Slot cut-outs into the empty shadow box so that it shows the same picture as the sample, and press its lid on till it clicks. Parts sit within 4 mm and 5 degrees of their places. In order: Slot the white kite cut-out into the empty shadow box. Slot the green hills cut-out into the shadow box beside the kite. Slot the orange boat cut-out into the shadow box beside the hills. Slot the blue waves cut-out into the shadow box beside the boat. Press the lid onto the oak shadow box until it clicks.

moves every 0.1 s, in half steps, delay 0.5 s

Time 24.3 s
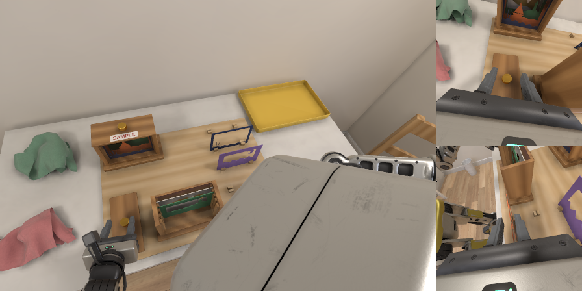C557 R548656305425561475468500595024e653596298 L449668290485557581598500518050e456668180

R500480500
R499458502
R495438509
R491424518
R487412525
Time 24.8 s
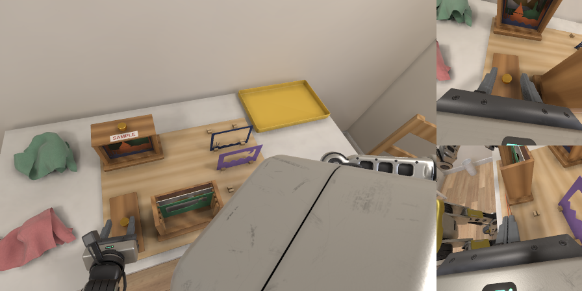C557 R548656305425561475468500595000e653596298 L449668290485557581598500518050e456668180

R483404527
R479402527
R476406524e470604566
R463430510e438634589
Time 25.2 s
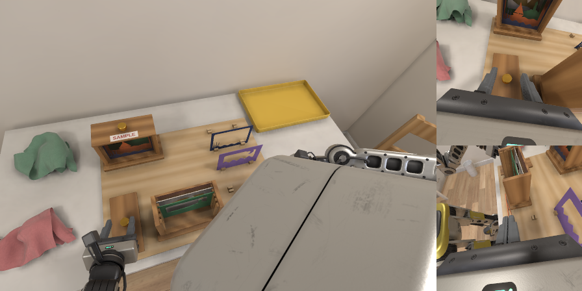C557 R547646307425561475469500595000e653593296 L449668290485557581598500518050e456668180

R447454497e410612595
R432470487
R419484474
R408496465
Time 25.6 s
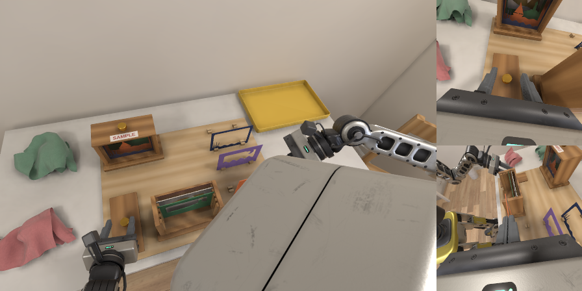C557 R544626312425561475468500595000e653598299 L449668290485557581598500518050e456668180

R403500461
R401500460
R403500461
R407502463
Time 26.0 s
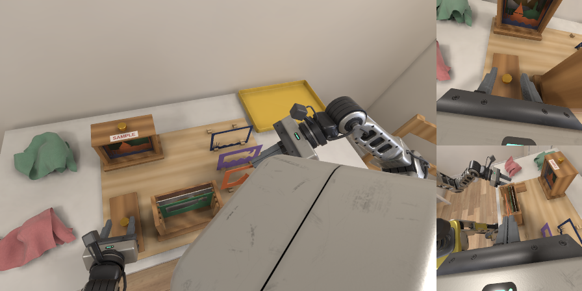C557 R532616311425561475468500595000e636621317 L449668290485557581598500518050e456668180

R419504469
R438508477
R464516486
R485520494
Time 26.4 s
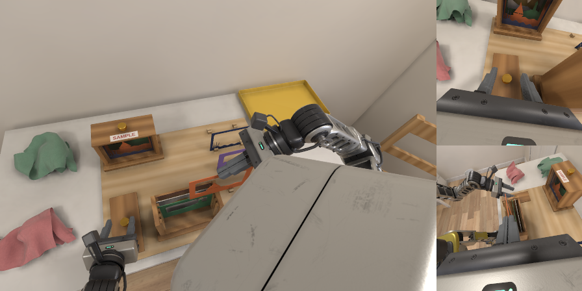C557 R511616303425561475468500595000e612625330 L449668290485557581598500518050e456668180

R496516498
hold
R500502500
hold
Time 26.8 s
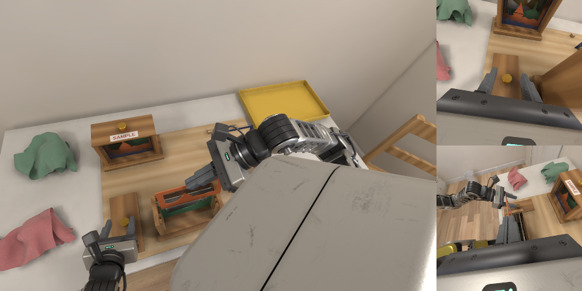C557 R495617297425561475468500595000e593624334 L449668290485557581598500518050e456668180

hold
R500504500
R497508501
R498514499
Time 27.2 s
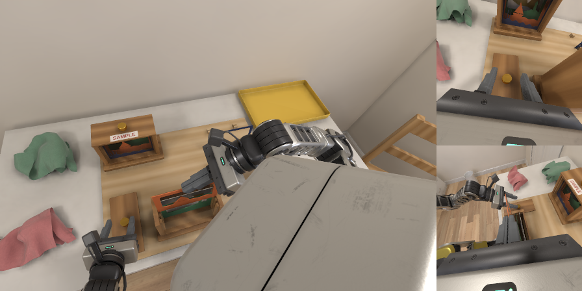C557 R494620296425561475468500595000e591626334 L449668290485557581598500518050e456668180

R500522500
R502538501
R499554502
R500572500
R500584500
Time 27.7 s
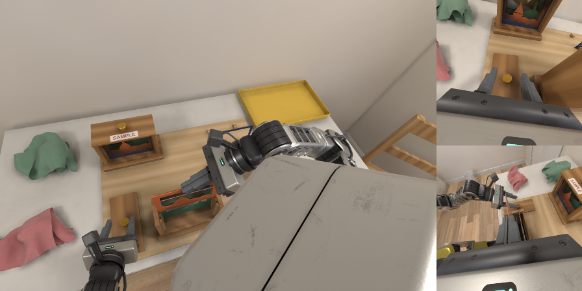C557 R494621297425561475468500595000e592626334 L449668290485557581598500518050e456668180

R500582500
R500568500
R500548500
R502530501500500500510
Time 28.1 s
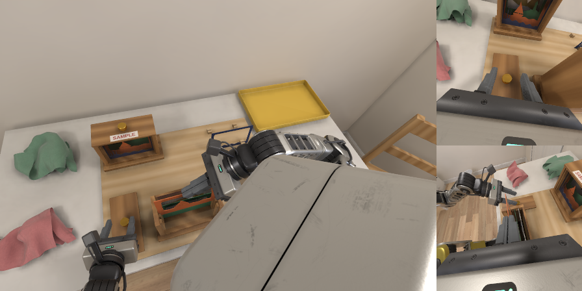C557 R494630297425561475469500595000e594631332 L449668290485557581598500518050e456668180

R502514501500500500507
R499504502
hold
hold
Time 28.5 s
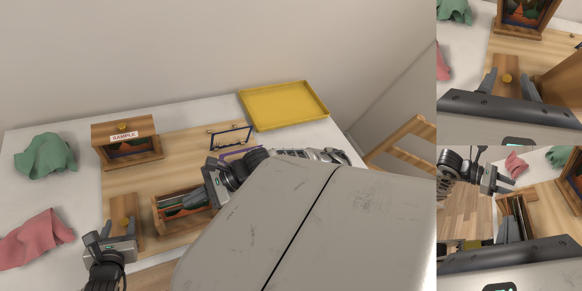C557 R494646296425561475468500595000e600640328 L449668290485557581598500518050e456668180

hold
hold
hold
hold
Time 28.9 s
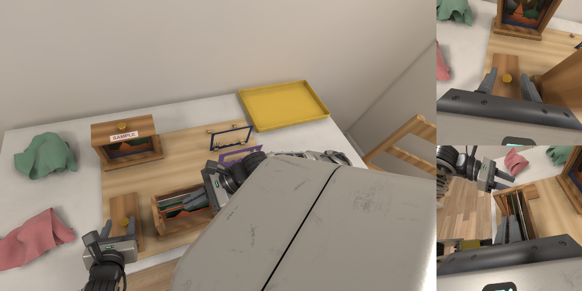C557 R494649297424560475468500595004e601642327 L449668290485557581598500518050e456668180

hold
R500480500
R503460504500500500505
R513454527
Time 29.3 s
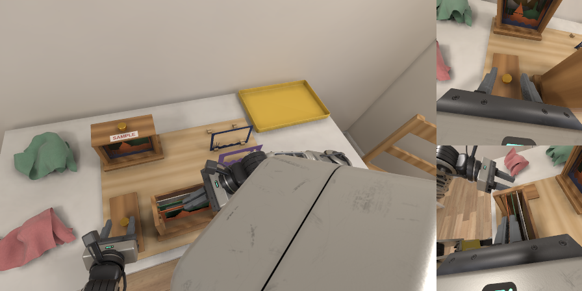C557 R494649297425561475468500595004e601642327 L449668290485557581598500518050e456668180

R526460554500500500512
R537476576499500502500
R542490587498500504508
R546500594498500504500
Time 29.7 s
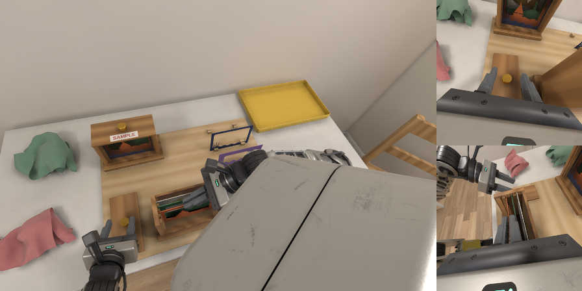C557 R494646297424560475468500595004e600641327 L449668290485557581598500518050e456668180

R546500594500500504500
R544504593500500504500
R544508593
R546512594499500502500
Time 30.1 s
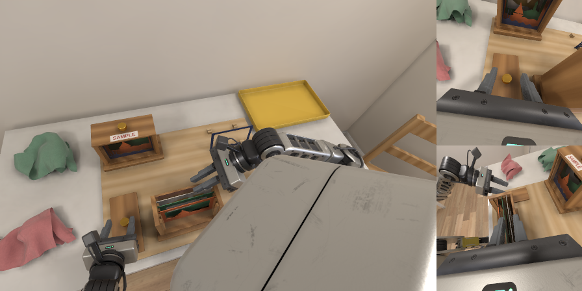C557 R500639309424560475468500595026e606635329 L449668290485557581598500518050e456668180

R544516593
R543522590
R543524590
R542524587
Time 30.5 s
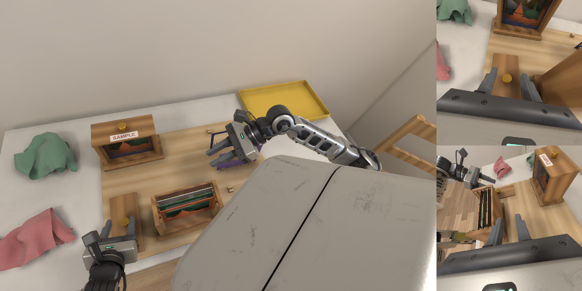C557 R510640329422557474468500595026e617634325 L449668290485557581598500518050e456668180

R537522580
R529518560
R520514540
R509506521
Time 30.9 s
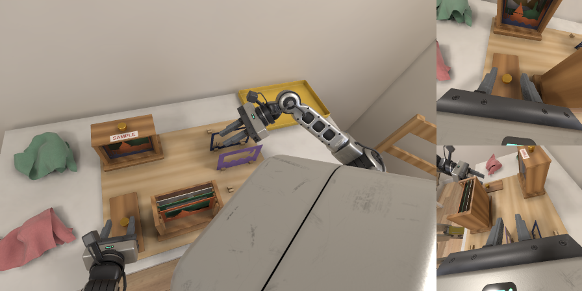C557 R520643349422556474468500595026e619633324 L449668290485557581598500518050e456668180

R503502508
hold
hold
hold
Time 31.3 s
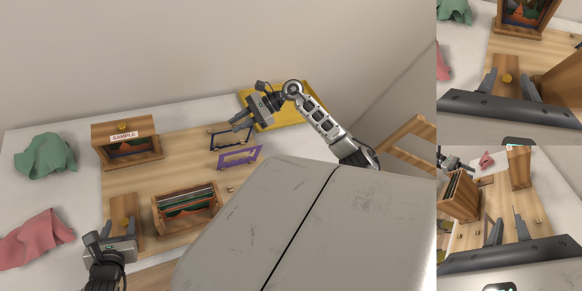C557 R527648364422556474468500595026e617633326 L449668290485557581598500518050e456668180

R502516501
R502532501
R500538500
R500532500
R500520500
hold
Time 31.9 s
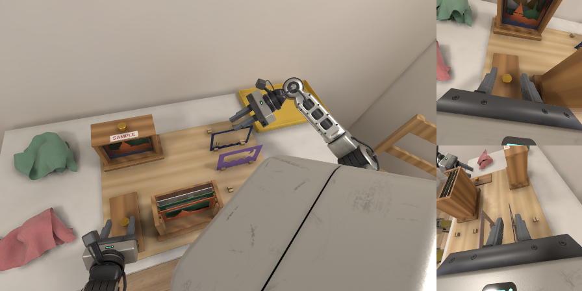C557 R528648366422557474468500595026e616633326 L449668290485557581598500518050e456668180

hold
R500500500500500500474
hold
hold
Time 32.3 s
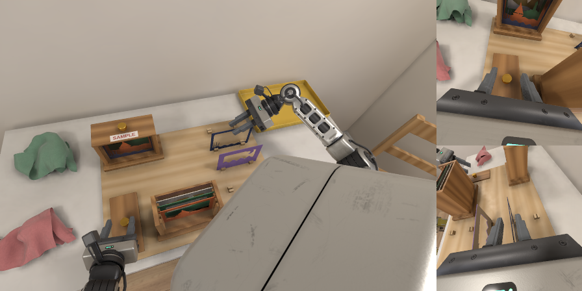C557 R528655366422557474468500595026e616636325 L449668290485557581598500518050e456668180

hold
hold
hold
R500480500
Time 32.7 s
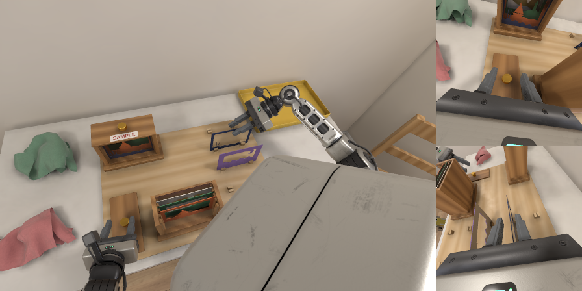C557 R528656366422557474468500595015e616636325 L449668290485557581598500518050e456668180

R499458497
R501436489
R503424481
R504412475
R503406472
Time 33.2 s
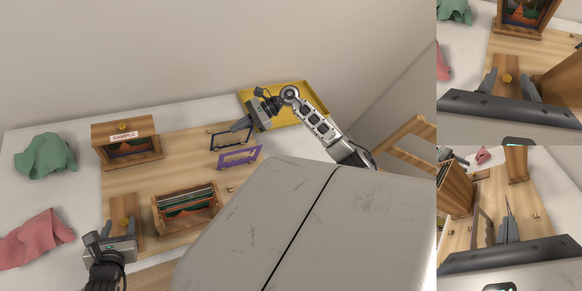C557 R528656366422557474468500595000e616636325 L449668290485557581598500518050e456668180

R502404470
R498406465
R486422450
R473444432
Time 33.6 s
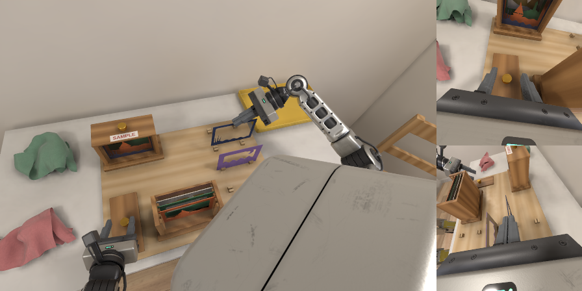C557 R528641363422557474469500595000e617632326 L449668290485557581598500518050e456668180

R462470417
R455490413
R451500412
R450500411
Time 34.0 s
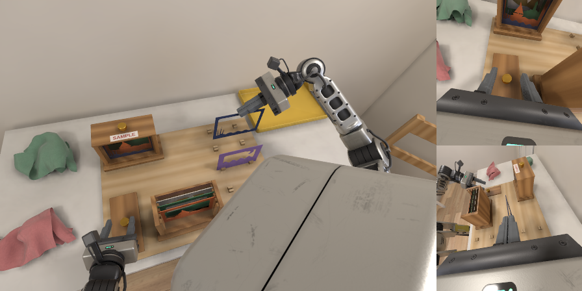C557 R528621356422557474469500595000e618625328 L449668290485557581598500518050e456668180

R452500410
R452502410
R451500412
R451498412
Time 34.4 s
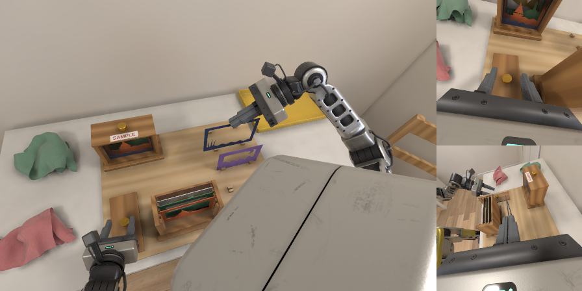C557 R520616338422557474469500595000e618623328 L449668290485557581598500518050e456668180

R451500412e449488516
R453500412
R458502424
R466506439
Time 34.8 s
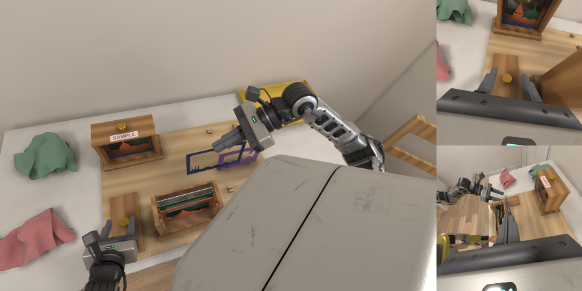C557 R509616319422557474469500595000e614624330 L449668290485557581598500518050e456668180

R481514463
R491520482
R498516495
R499508497
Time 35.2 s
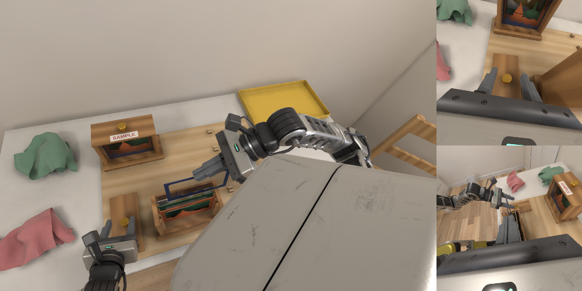C557 R499616300422557474468500595000e602622333 L449668290485557581598500518050e456667180

hold
hold
hold
R499504502
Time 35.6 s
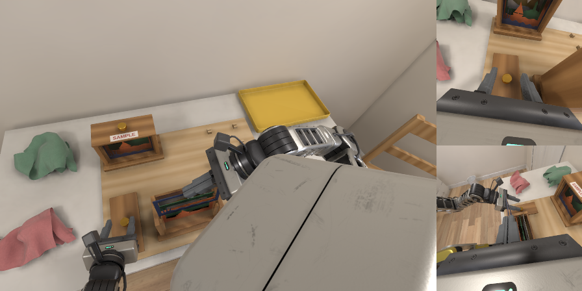C557 R495619293422557474469500595000e595623334 L449668290485557581598500518050e456667180

R499508502
R501514503
R502522501
R500538500
R500554500
